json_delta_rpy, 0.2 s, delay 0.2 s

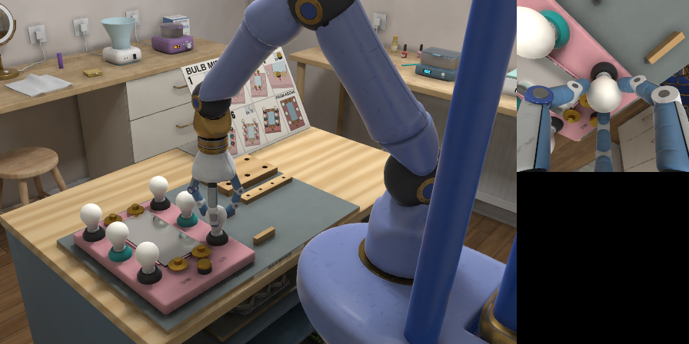R 405 128 106, -1 0 -100, -97 -23 1, 39, tips 0 -26 146, 25 14 146, -24 15 146. Base. Camera -315 753 696, 61 -64 -46, -72 -69 1

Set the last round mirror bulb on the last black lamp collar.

{"arm": {"position": {"x": -0.7, "y": 0.9, "z": 0.0}, "rotation": {"roll": -0.3, "pitch": -0.2, "yaw": 8.0}, "grip": 0.31, "thumb": {"thumb_x": 0.0, "thumb_y": -2.1, "thumb_z": 0.1}, "index": {"index_x": 1.1, "index_y": 1.4, "index_z": 0.1}, "middle": {"middle_x": -1.2, "middle_y": 0.5, "middle_z": 0.1}}}
